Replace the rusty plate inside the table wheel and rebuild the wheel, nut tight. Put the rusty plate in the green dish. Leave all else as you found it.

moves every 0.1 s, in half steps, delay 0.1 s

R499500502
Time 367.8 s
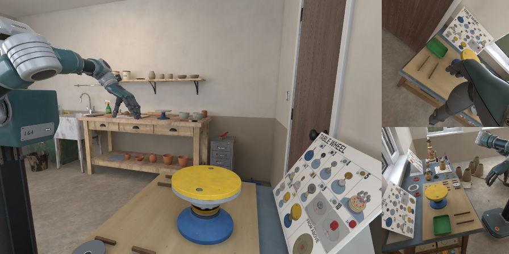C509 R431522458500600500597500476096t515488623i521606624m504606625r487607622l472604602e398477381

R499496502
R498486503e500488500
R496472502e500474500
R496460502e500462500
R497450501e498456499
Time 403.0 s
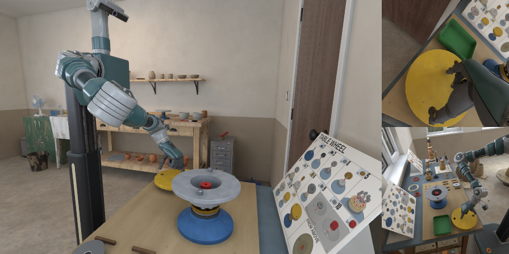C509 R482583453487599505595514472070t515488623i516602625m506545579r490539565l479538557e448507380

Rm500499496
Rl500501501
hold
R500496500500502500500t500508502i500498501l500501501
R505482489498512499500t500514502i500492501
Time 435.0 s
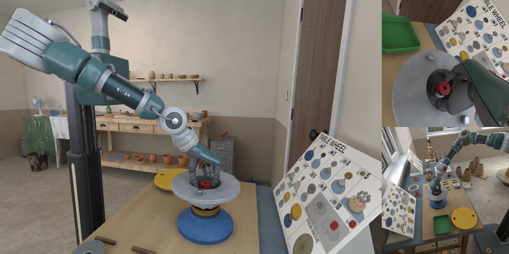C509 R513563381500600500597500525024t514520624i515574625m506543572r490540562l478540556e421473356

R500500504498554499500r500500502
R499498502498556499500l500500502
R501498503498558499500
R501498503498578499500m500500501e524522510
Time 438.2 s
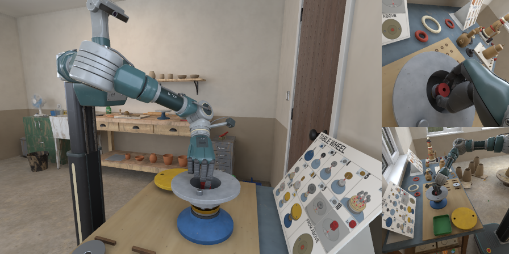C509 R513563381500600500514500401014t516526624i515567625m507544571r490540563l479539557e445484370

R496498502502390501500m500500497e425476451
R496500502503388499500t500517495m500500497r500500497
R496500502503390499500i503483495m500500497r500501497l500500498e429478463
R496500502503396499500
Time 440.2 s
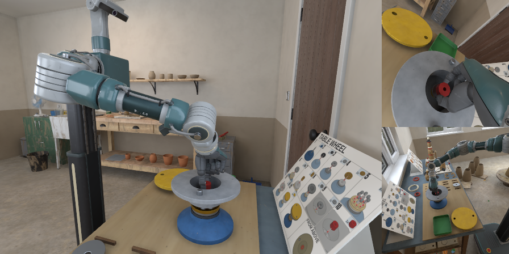C509 R513563381501600499528500596014t515528624i515568625m507545562r490542556l478542550e429492361

R497496501501388503500
R497496501501388503500e614498604
R496494502499396502500
R496492502499432502500
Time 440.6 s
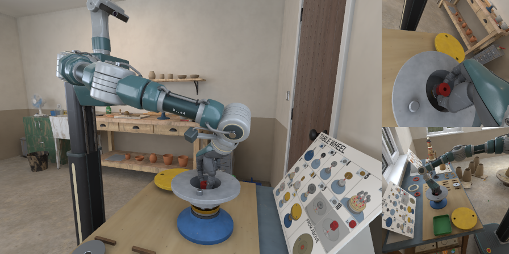C509 R513563381500600500453500588014t514528624i515568625m507545562r490542556l478542550e451493377

R496494502500472500500
hold
hold
hold
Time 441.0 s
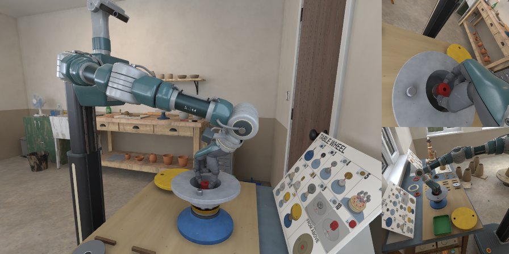C509 R513563381500600500436500576014t514528624i515568625m507545562r490542556l478542550e457493385

R494496501497506501500t501508498i501491498
R493496503498520499500t501500500i500500501
R493496503498556499500t500499500i500501500
R494498501498594499500t501499500i500502500e425496423
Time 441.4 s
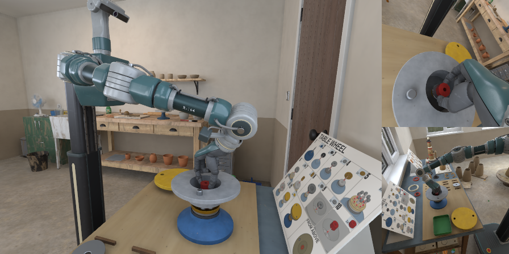C509 R513563381500600499443501582016t513526624i515569626m507545562r490542556l478542550e456493383

R496500502498616499500t501498500i500502499
R497500505501620498500t501497500i500502500
R500500507499620497500t500495500i500503499m500499504r500500503l500499503e393490426
R501498506499618497500t500496500i500503500m500498507r500499503
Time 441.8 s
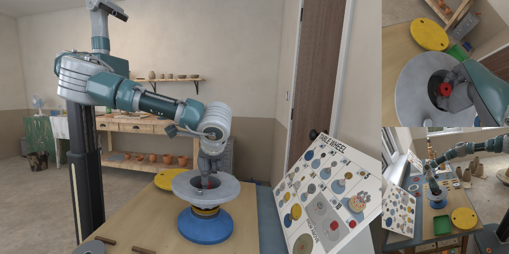C509 R512563380499600499516501599020t514524624i515573626m507545563r490542556l478542551e438492366

R500496507499608497500t501497500m500498508r500498507l501498506e420466455
R499496506500594496500m499500506l501499503
R499498506499582497500i500499500m499501505e460458480
R500500504501568498500i500498500r500500502l500500502
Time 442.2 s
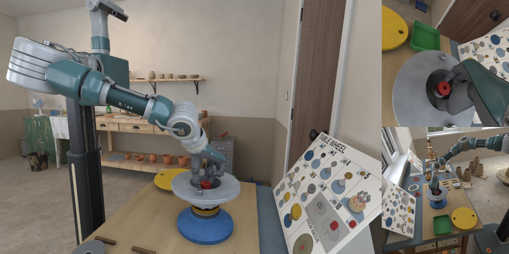C509 R513563380499600499577501564024t515520624i515575625m506543571r490540563l478540556e422486357

R500496504501558498500m500500502r500500502
R500498504499552497500r500500502e501462498
R498498503498550499500r500500502l500500502
R497498505500550500500e510468504
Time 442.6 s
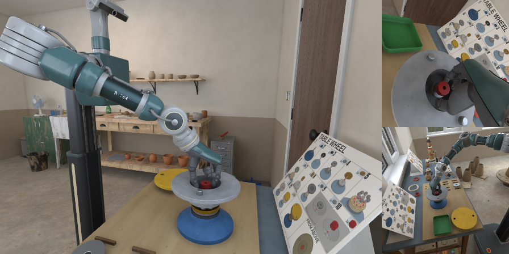C509 R513563380500600499596500529024t515520624i515574625m506543574r490540565l478540558e419478355

R497498505500552500500
R500498504498556499500
R501498503498558499500
R502498501498562499500
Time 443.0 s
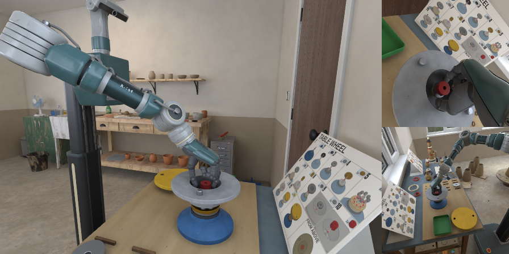C509 R512563381499600500600500493024t515520624i515574625m506543574r490540566l478540559e420475355

R501498503498580499500e532518513
R500498504498600499500
R502496504498614499500
R501498503498618499500e581522543
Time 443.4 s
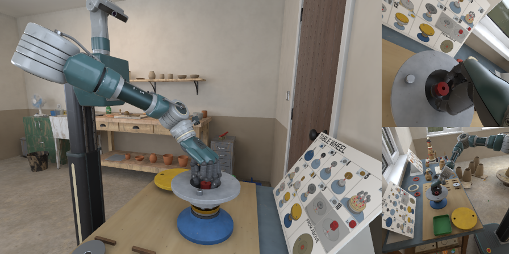C509 R513562381500600500579500438024t515520624i515574625m506543574r490540566l478540559e425480357

R501498503498618499500
R500498504497618501500
R497498505497620501500e577530562
R497500505499620502500
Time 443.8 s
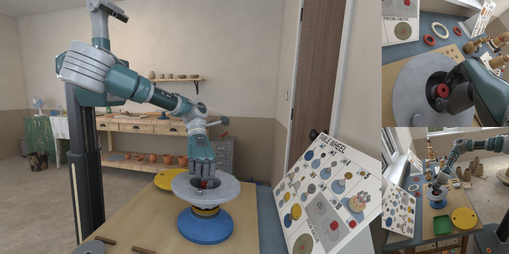C509 R513562381501600500508500400024t515520624i515574625m506543574r490540566l478540559e441485367

R498498503500620500500
R498500503500610500500e553532559
R498498503499572502500
hold
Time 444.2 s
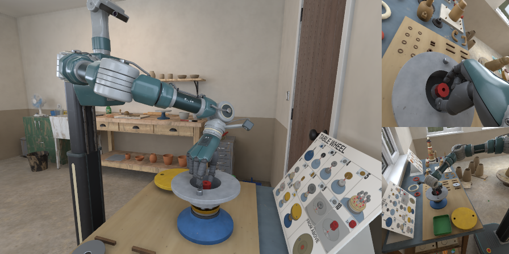C509 R513562381500600500435500424024t515520624i515574625m506543574r490540566l478540559e453491378

R495498504500504500500
hold
hold
R501500503500498500500t500505500i500494500
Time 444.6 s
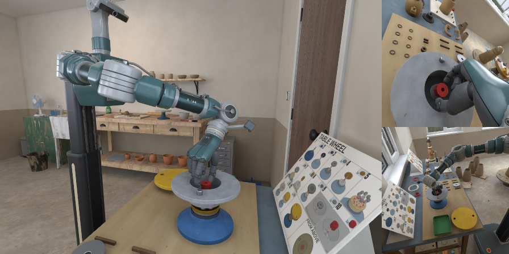C509 R513562381500600500431500428024t515520624i515574625m506543574r490540566l478540559e454492380

R501500503500494500500t500510500i500489500
R499498502498490499500t500504499i500495499l501499500
R499498502498482499500t500499500i500499500
R499498502500462500500t501505499i501493498
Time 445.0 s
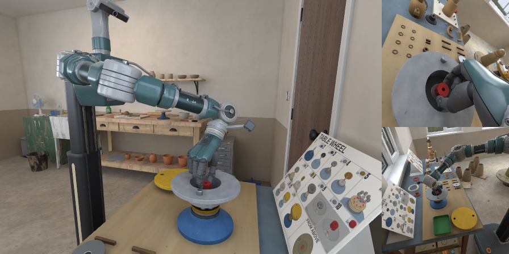C509 R513562381500600500435500424016t515525624i515568625m506543574r490540566l479539559e454492380

R499498502502440501500t501512498i502487497m500500497r500500497l500501498
R497498501502414501500t501517496i502481495l501500497e464474459
R499500502500394500500m500500497r500500497l501500497
R499500502500384500500t501516496m500500497r500500497l501500498
